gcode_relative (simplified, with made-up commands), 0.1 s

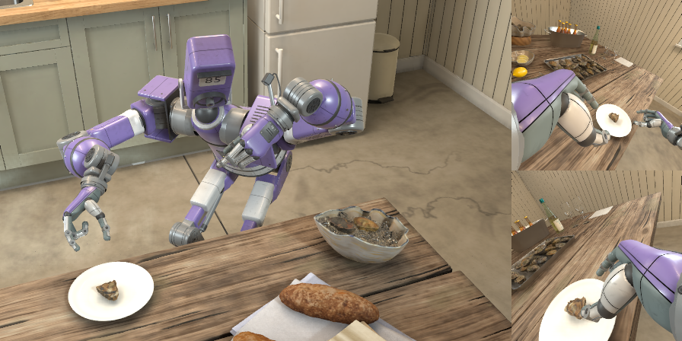R 771 -4 109, 46 68 -57, 83 -56 0, 39, tips 15 10 124, 15 83 125, 6 44 74, -10 40 66. L 600 273 317, 14 -74 -66, -98 -19 0, 27, tips 15 -17 124, 15 -76 126, 7 -43 74, -10 -40 66. Camera 1726 848 1099, -77 -34 -54, -41 91 0

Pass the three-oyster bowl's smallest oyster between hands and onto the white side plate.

T1 G91 G1 X-1.5 Y-2.2 Z3.0 A0.0 B0.0 C0.0 S39.1
T2 G91 G1 X0.0 Y0.0 Z0.0 A0.0 B0.0 C0.0 S27.4
